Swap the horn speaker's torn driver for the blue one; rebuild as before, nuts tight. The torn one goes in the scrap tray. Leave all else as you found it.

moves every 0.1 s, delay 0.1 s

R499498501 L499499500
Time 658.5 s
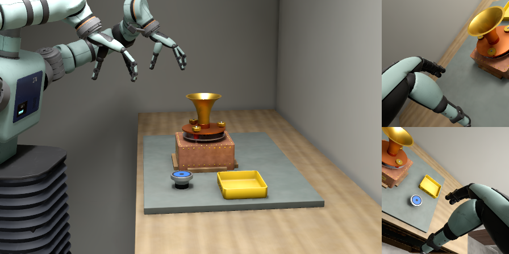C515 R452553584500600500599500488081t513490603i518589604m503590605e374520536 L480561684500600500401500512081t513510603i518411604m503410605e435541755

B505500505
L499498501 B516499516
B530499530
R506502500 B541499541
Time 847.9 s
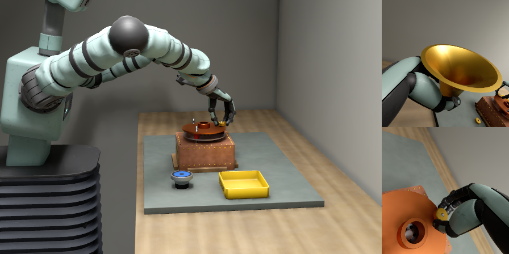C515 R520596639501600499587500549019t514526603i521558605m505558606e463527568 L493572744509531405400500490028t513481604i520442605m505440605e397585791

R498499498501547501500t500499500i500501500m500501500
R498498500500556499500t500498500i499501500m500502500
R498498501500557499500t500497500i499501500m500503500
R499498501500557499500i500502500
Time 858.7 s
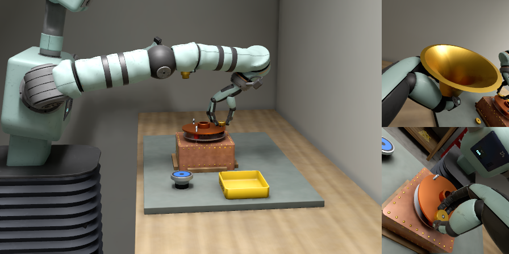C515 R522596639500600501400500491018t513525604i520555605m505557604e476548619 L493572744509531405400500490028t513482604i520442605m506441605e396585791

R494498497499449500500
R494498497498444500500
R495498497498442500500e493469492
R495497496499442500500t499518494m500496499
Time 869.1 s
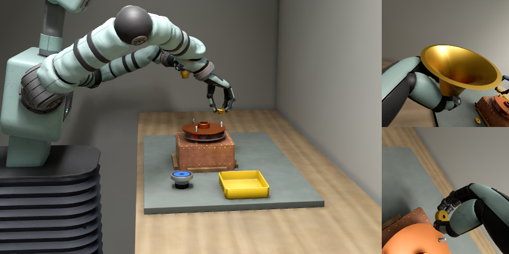C515 R520590657500600500596500527018t511526604i520555605m505559605e466521586 L493571744509531405400500490028t514481604i520441606m506441605e397585791

R499534546500525499500t502516495i499493498m500490496
R499545536501525499500t502517494
R499546523501522499500
R498544511500519499500
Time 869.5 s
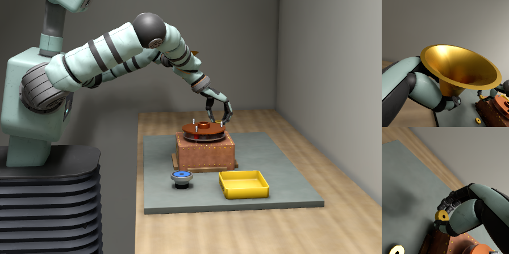C515 R520608673500600500600500490017t512527604i521554605m505558605e472530612 L493572744509531405400500490028t514481604i520441606m506441605e397585791

R498535504500514499500 Lt500487497
R499524500501509499500
R499512499t502514496i499495499m500491497
R499503498500501500500t502511497i499497499m500492497
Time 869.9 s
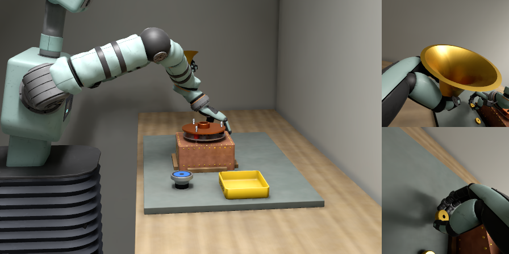C515 R519620675500600500597500475017t512526604i521554605m505558605e473537620 L493571744509531405400500490028t513481604i520442606m506441605e397585791

hold
Ri499496499
Rm499493498
hold
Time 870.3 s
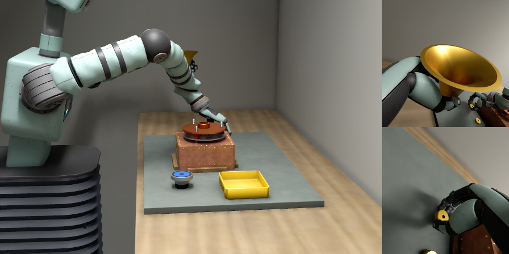C515 R519620675500600500597500475018t513526604i520555605m505558605e473537620 L493571744509531405400500490028t513481604i520442606m506441605e397585791

R499500499
R499504499
R499507499
R499506499
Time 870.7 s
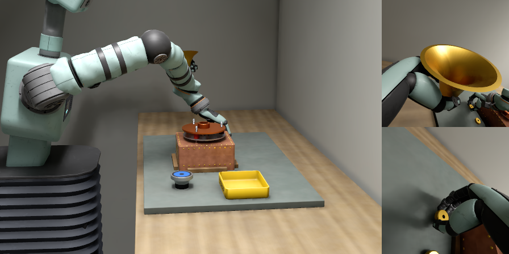C515 R520622675500600500597500475018t513526604i520555605m504558605e474539620 L493571744509531405400500490028t513481604i520442606m506441605e397585791

R498503499t501506499i499498500m500496499
Rt500499500i500499500m500499500
R499499498i500501500m500501500
Rt500499500i500502500m500502500
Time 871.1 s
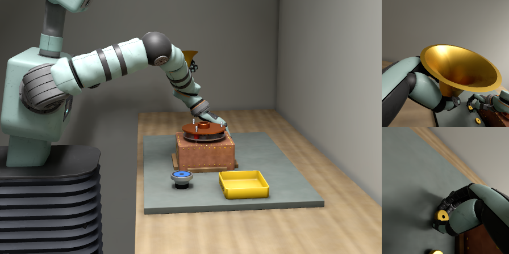C515 R519623675500600500597500475021t513524604i520555606m504559605e474539620 L493571744509531405400500490028t513481604i520442606m506441605e397585791

Rt500499500i500503500m500503500
R499499499t500498500i500503500m500503500
Rt500492500i500506500m500506500
Rm501504500
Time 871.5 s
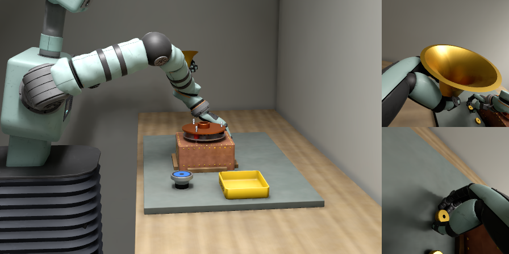C515 R520623675500600500597500475027t513521604i520560606m504563605e474540620 L493572744509531405400500490028t513481604i520442606m506441605e397585791

Rm501501500
Rt500499500i499500500m501497500
R499493499t500494500i500505500m500502500
R499486499t500493500i500506500m500505500
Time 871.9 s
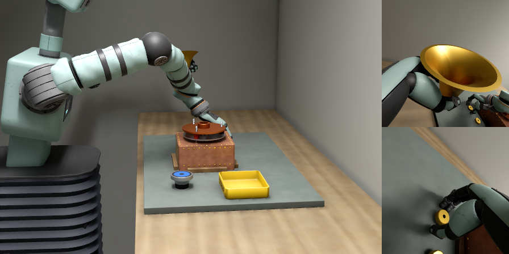C515 R519622675500600500597500475035t512516604i520563606m505564605e474539620 L493572744509531405400500490028t513481604i520442606m506441605e397585791

R498478498t500494500
R498471497500501500500
R497463494500503500500
R495456489500504500500
